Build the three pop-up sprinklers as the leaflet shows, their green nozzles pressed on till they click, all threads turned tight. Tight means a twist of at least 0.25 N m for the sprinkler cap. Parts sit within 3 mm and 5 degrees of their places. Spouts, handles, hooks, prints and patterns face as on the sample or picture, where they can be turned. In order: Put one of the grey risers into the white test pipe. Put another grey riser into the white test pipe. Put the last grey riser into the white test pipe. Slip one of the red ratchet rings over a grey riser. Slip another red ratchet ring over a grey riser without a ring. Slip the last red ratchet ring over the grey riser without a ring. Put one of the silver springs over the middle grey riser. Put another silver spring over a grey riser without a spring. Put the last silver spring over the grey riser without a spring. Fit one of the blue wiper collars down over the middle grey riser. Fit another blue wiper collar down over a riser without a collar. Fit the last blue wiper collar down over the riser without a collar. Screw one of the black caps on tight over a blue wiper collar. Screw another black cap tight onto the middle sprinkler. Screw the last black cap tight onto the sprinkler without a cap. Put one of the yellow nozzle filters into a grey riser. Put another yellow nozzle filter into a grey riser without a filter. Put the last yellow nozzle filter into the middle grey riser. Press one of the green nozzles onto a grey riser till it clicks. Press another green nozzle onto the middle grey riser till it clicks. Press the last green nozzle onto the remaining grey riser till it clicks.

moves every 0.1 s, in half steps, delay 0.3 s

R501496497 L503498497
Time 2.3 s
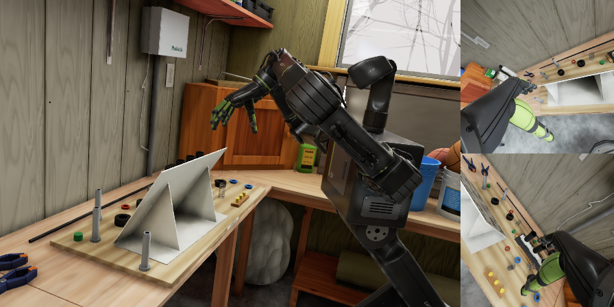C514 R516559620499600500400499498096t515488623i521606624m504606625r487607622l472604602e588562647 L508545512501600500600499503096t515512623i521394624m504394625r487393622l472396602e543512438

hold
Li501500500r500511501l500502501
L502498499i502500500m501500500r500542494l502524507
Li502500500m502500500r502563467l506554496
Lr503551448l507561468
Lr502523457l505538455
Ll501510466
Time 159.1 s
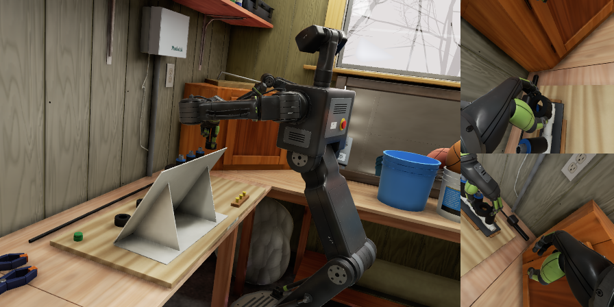C514 R524563718500600500400499509035t515522624i524572626m506572626r490540566l478539560e621532725 L488592666502600499529499404046t515483624i524422625m506422625r490457556l478458551e472544568

L487546500499492502500
L499532497
L502510496
hold
hold
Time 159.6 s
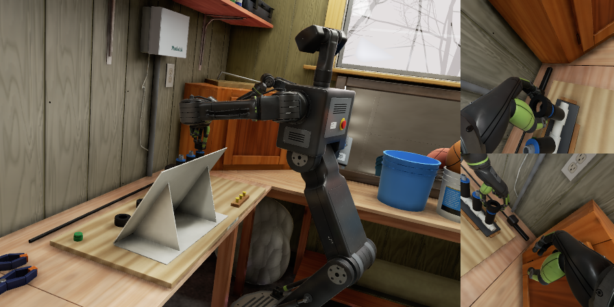C514 R524563718500600500400499509035t515522624i524572626m506572626r490540566l478539560e621532725 L477597668501600499547499412046t515483624i524422625m506422625r490457556l478458551e472544571

hold
L502500496
L502504496
L502504496
L502504496
L502506496
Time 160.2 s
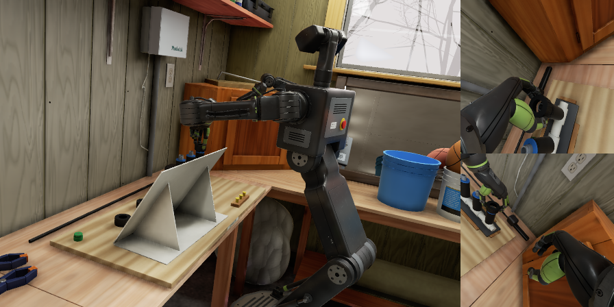C514 R524563718499600500400499509035t515522624i524572626m506572626r490540566l478539560e621532725 L478597668501600499547499412046t515483624i524422625m506422625r490457556l478458551e472545571

L502508496
L502508496
L501508498
L501508498
L501508498502500501500
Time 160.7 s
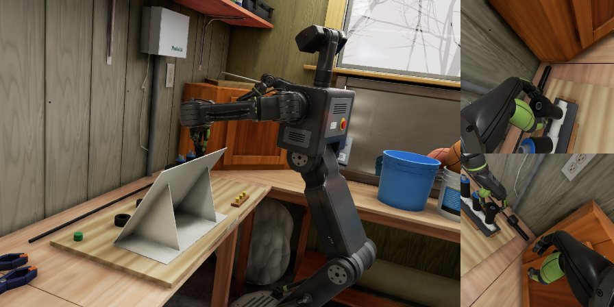C514 R524563718499600500400499509035t515522624i524572626m506572626r490540566l478539560e621532725 L478600667501600499547499412046t515483624i524422625m506422625r490457556l478458551e473546571

L501508498
L501508498
L501498498
hold
hold
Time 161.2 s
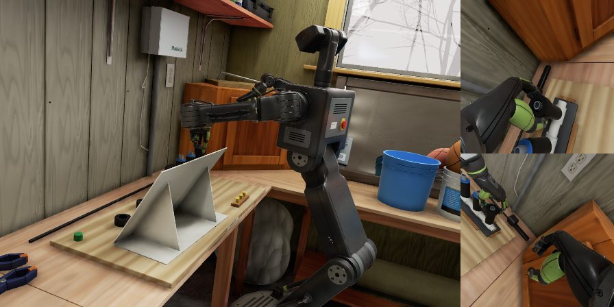C514 R524562718499600501400499509035t515522624i524572626m506572626r490540566l478539560e621532725 L478601667500600500547500412045t515483624i524423625m506423625r490457556l478458551e473548570

hold
hold
hold
L501500498500534500500e496484491
L502500496498566499500
L500500496500578500500
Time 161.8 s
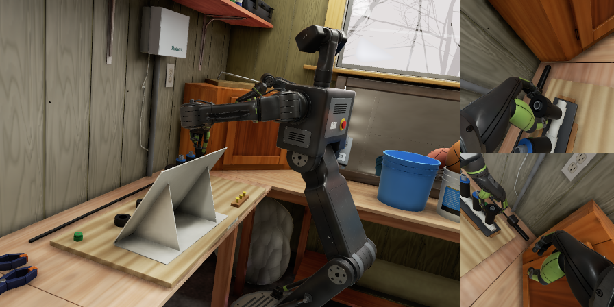C514 R524563718500600500400499509035t515522624i524572626m506572626r490540566l478539560e621532725 L478601667501600500547500412045t515483624i524423625m506423625r490457556l478458551e473548570

L499500497500576500500
L501498498500574500500
L501498498500576500500
L501500498500582500500e510514543
L501500498500586500500
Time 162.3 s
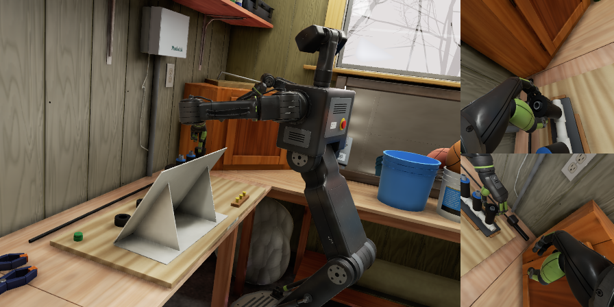C514 R524563718499600500400499509035t515522624i524572626m506572626r490540566l478539560e621532725 L478601667501600499490499401046t516483624i524422625m506422625r490457556l478458551e472544569

L501500498500594500500e522504582
L501500498500602500500
L501500498499600502500
L501500498499594502500
L501498498499572502500
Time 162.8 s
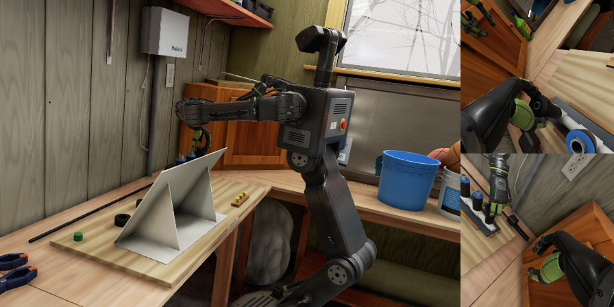C514 R524563718500600501400499509035t515522624i524572626m506572626r490540566l478539560e621532725 L477601668501600499421500439045t516483625i524422625m506422625r490457556l478458551e475547582

L502498496499534502500
L500498496499510502500
Lt498484497m500506499
hold
hold
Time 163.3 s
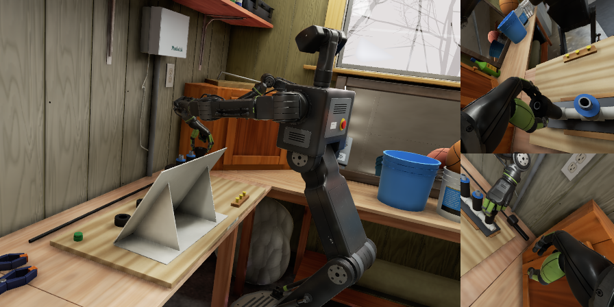C514 R524563719499600500400499509035t515522624i524572626m506572626r490540566l478539560e621532725 L477601668500600499400500494045t517483625i524422625m506423625r490457556l478458551e486544606

hold
Lt500488498i499506499m500505499
Lt500496500i500502500m500502500
L502498496502498501500t500501500i500499500m500499500
L503500495502490501500t500503500i500497500m500497500
L501500494500458500500t500505500i500495500m500495500e468506448
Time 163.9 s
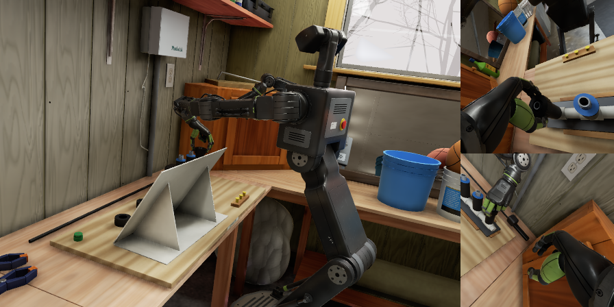C514 R524563718499600500400499509035t515522624i524572626m506572626r490540566l478539560e621532725 L477601668500600499400500494046t516483624i524422625m506422625r490457556l478458551e486544606

L500498496500426500500
L501498494502406501500t500503500i500499500m500499500r500501501l500501501
L503498495503396499500r500501502l501503503e460508388
L503496495503400499500i499501500r500502506l500501504
L502496496503410499500r500501504l500501503
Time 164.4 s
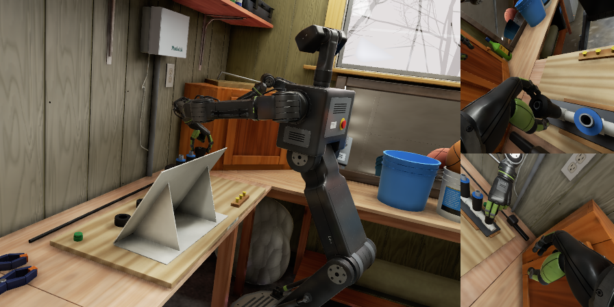C514 R524563719499600500400499509035t515522624i524572626m506572626r490540566l478539560e621532725 L477602668499600498410498457056t516488625i525417625m507417625r490457556l478458551e480545595

L503496499503418499500l500500505
L503496499503424499500r500502503
L504498497503428499500r500502503l501500504
L504498497501428498500r500501503
L502498496501426498500
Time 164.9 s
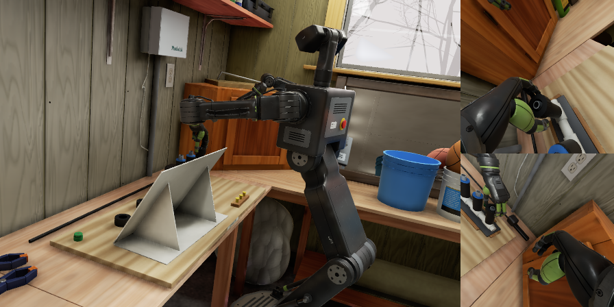C514 R524563718499600500400499509035t515522624i524572626m506572626r490540566l478539560e622532725 L477602667500600499473499404056t516489625i524418625m507418625r490459561l478461556e472544572

L501498498500424500500r500499501
L502498501500416500500r500499501
L502498501502404501500r500499501
L500498500502396501500
L500498500503394499500e524520581
